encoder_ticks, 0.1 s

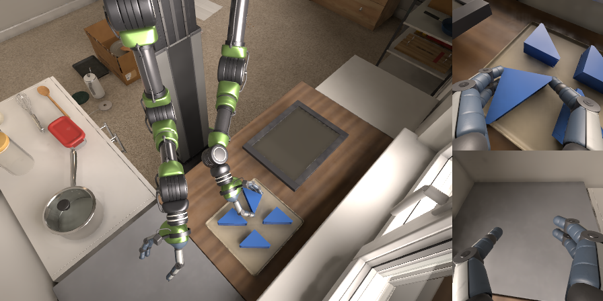R joints 28 5 102 -7 -46 124, 543 -580 1010, 12 -78 -62, -99 -16 0, 83, tips 0 -51 146, 12 49 147, -12 49 147. L joints -54 29 51 123 38 6, 590 -201 910, 69 38 -62, 48 -88 0, 71, tips 0 43 145, 12 -44 146, -12 -46 146. Torso joints 713. Base. Camera 782 -532 1869, -38 37 -85, 69 73 0
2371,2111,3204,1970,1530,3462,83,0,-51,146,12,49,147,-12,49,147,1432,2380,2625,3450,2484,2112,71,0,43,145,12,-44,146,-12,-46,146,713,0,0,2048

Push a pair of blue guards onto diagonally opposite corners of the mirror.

2371,2110,3205,1969,1529,3462,84,0,-51,146,12,50,147,-12,50,147,1431,2362,2699,3503,2516,2042,56,0,28,143,12,-30,145,-12,-30,145,714,0,0,2048
